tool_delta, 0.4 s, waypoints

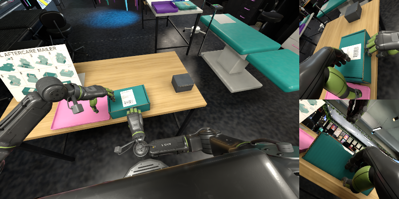R -106 589 305, -20 70 69, -20 -71 67, 19, tips 15 29 124, 21 64 125, 4 64 125, -12 65 121, -28 67 110. L -216 461 298, 2 100 1, -70 2 -72, 76, tips 15 -1 125, 21 -92 126, 3 -92 125, -13 -93 122, -28 -94 107. Base. Head -11 54. Camera 1431, 0 81 58, 100 0 0

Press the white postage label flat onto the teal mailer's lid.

R500501501500500500501t500500501m500502501 L499501500499500500501t500500500i500500500m500500500r500501500l500500500 B500500500
